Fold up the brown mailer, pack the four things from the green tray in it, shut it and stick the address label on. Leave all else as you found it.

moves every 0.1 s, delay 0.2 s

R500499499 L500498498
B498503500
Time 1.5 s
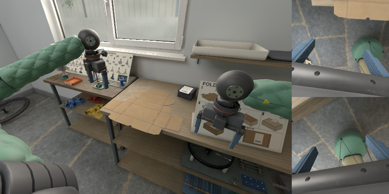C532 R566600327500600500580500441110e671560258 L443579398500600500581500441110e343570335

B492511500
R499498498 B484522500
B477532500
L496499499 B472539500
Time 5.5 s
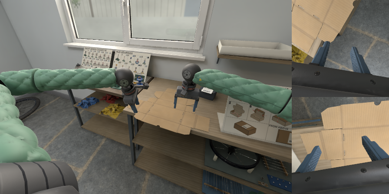C532 R559617397500600499411500546094e636565296 L494616391521594525482529406048e359555354

R495507536501546500500 L521522490507508503500
R496508536500546499500 L521522490507507503500e534470525
R496508536500545499500 L520523491506506503500e536469525
R496509535501544500500 L519522492506506503500e541470525
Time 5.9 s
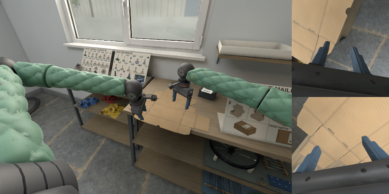C532 R557621413500600499461501592094e624567305 L503626388520592532471537412048e370544363

R496514536501546500500 L518525491506506503500e542472525
R497519535501544500500 L516524492505505502500e542479523
R497527526501533499500 L510522494503504501500e535486517
R498530515501521499500 L506518496502502501500e529487514
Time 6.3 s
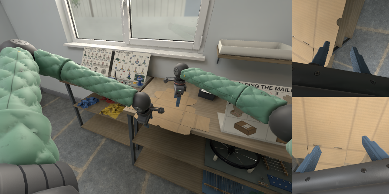C532 R555628429499600499526501597094e607570313 L511637385519590538462543418048e387532373

R499520506501511500500 L503510497e520491509
R500505501
hold
R500498498
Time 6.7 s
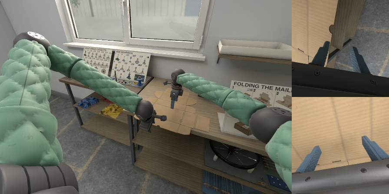C532 R555637433499600500545501589094e601574314 L512643384519590540460544420048e395528375

hold
hold
R500498498 L500498499
R500497497 L500497498
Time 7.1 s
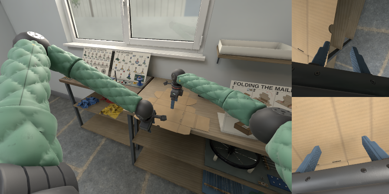C532 R555637433500600500544500590094e602574314 L512642384519590539460544419048e395528376

hold
hold
hold
R499509498 L500510498500501500500
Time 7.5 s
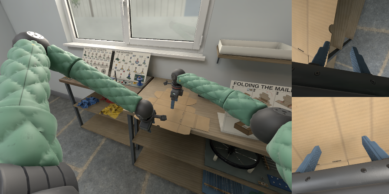C532 R555636433500600500544500590094e602574314 L512642384519590539460544419048e394528375

R499518497500501499500 L499522497e518501510
R500519497 L499524498e524495511
R500513498 L500517499e521496509
R500509498 L500511498e515499506
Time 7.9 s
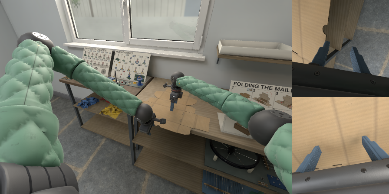C532 R555643432500600500545500589094e601577314 L512650384520590539459544420048e400527378

R500505498 L500506498e513498505
R500502498 L500502498e510498504
Le507500503
hold
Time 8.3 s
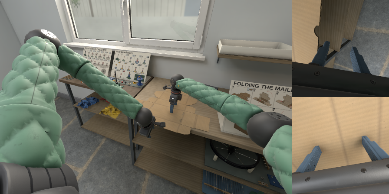C532 R555645433500600500545500589094e601579314 L512653383520590539460544420048e404526379

hold
R500503498 L502498502
R500504499 L503499505
R501506499 L503499506
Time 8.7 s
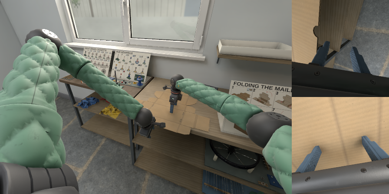C532 R555645433500600500545500589094e601579315 L512653384520590539460544420048e404526380

R501507499 L503498506
L502492503
L501486501
L501482501
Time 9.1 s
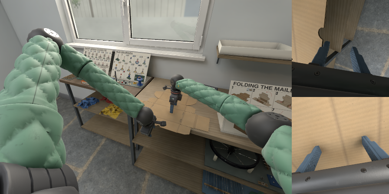C532 R555645433500600500545500589094e600579315 L514653387520590539460544420048e405525380

L503479503
L505475507
L506473510e500486495
R500507499501500500500 L509473515e502487496
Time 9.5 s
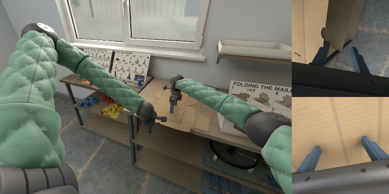C532 R555645433500600499545501589094e600579315 L514645388520590539460544419047e404519378

L511475519500500500500e506486497
L513477524499500501500e513484499
L515482528497500502500e519485502
L517490532496500502500e525487505
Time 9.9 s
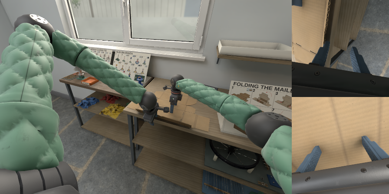C532 R555645434500600500545500589094e600579315 L518635396519591538460542419047e405513376

L518499534497501502500e530494509
L517511533497501502500
L512516528497500502500
L492504513
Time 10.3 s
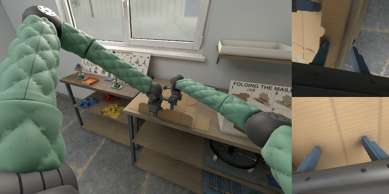C532 R555645434500600500545500589094e600579315 L525635410516593532458536417048e415509378

L470488497
L454488489
L449497487
L449507493e450524484
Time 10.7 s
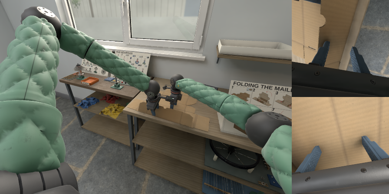C532 R555645434500600500545500589094e600579315 L515634411516594531458535416048e404510374

L450513500
L454514508
L461512513
L482503518
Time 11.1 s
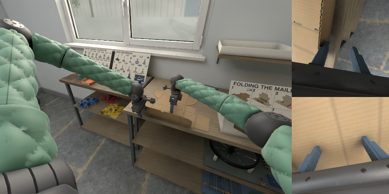C532 R555645434500600500545500589094e600579315 L495639412516594531458535416048e382521366

L505494521
L519489520
L524490516
L528490508500500500500
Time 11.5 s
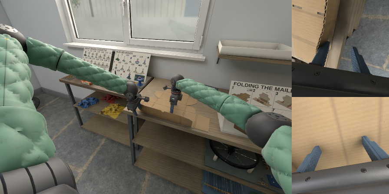C532 R555645433500600500545500589094e601579315 L494639420515594531458534416048e385520367

L530490499
L529491490
L526493484500500500484
L523496481
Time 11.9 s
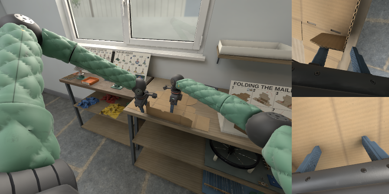C532 R555645433500600500545500589094e600579315 L505636421515594531458534416048e397513372

L521499481500500499469
L515501482e515502508
L509502484e511504507
L504501489e508503505
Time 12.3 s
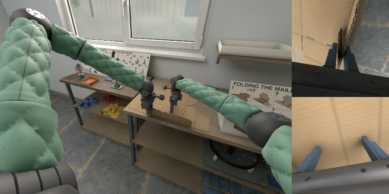C532 R555645433500600500545500589094e600579315 L514635413515594531458534416016e404510374

Le506503504
hold
L500498499500500500492
hold
hold
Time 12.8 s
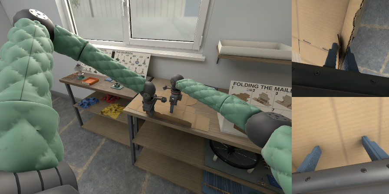C532 R555646433500600500545500589094e600579315 L515636411515594531458534416016e405511375

hold
L499500497500501501517
L499500497499501501500
hold
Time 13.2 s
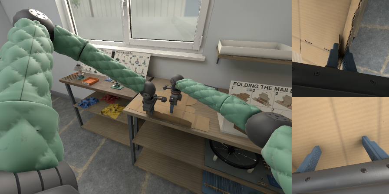C532 R555646433500600500545500589094e600579315 L515636411516594531459535416010e405511375

hold
L500495498
L497476495
L493458494
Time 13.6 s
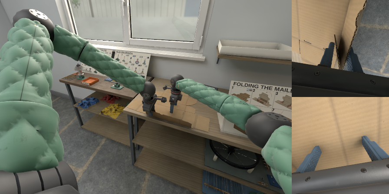C532 R555646433500600500545500589094e600579315 L515636411515594530458534416028e405510375

L491462512496500502500e489492490
L490476535491500505486e504499501
L492489548489500506500e515505510
L493495551490500505500
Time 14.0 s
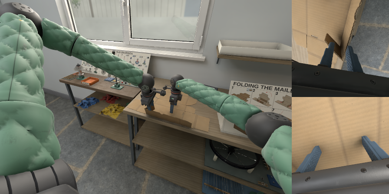C532 R555645434500600500545500589094e600579315 L512623415513595527457530415028e400506370

L493503551491500504500
L494509550493501504500
L496518548494502504500
L497524548495502503500
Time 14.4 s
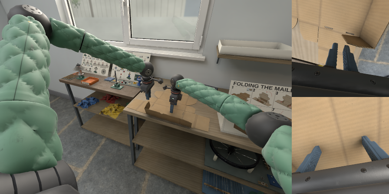C532 R555645433500600500545500589094e600579315 L509622436506599512455513412014e408510376

L497526546496502502500
R500507498 L498526545496502502500
L498528538497501502500
L498528528498501502500
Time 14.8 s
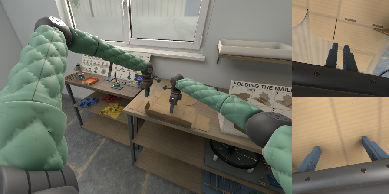C532 R555645433500600500545500589094e600579315 L508633457502600503452504412014e421520384

L498524515
L500518504
L500509499
hold
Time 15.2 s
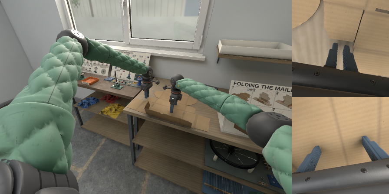C532 R555645433500600500545500589094e600579314 L507644467500600499451499413014e428528388

hold
L502500498
L504500497
L505500497
